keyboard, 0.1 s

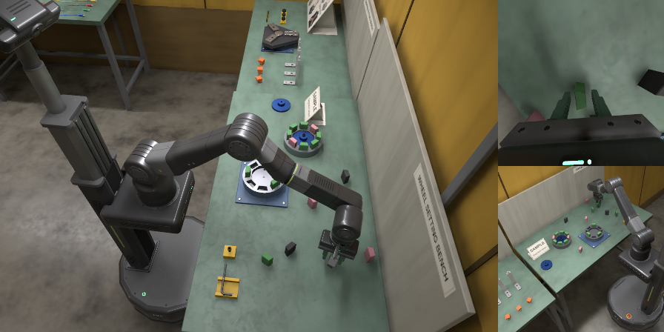R 275 1050 474, 0 100 0, -93 0 36, 40. Base. Camera 1949, 0 77 64, 100 0 0

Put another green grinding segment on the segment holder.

> x40
